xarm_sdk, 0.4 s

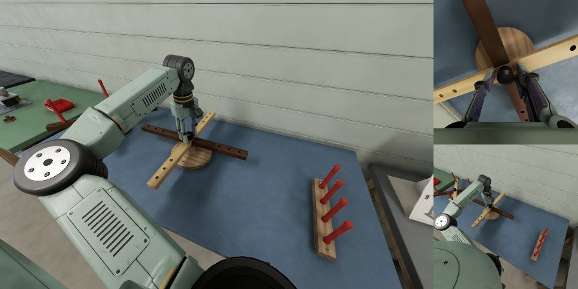R 644 326 113, 0 0 -100, -93 36 0, 42. Base. Head 23 42. Camera 233 32 503, 68 29 -67, 39 -92 0
arm.set_servo_cartesian([643.5, 326.5, 113.4, -179.8, 0.2, -111.2])
arm.set_gripper_position(295)
base.move(0.0, 0.0, 0.0)
head.move(22.9, 42.1)

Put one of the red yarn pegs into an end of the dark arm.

arm.set_servo_cartesian([642.7, 320.8, 134.2, -179.9, 0.2, -109.7])
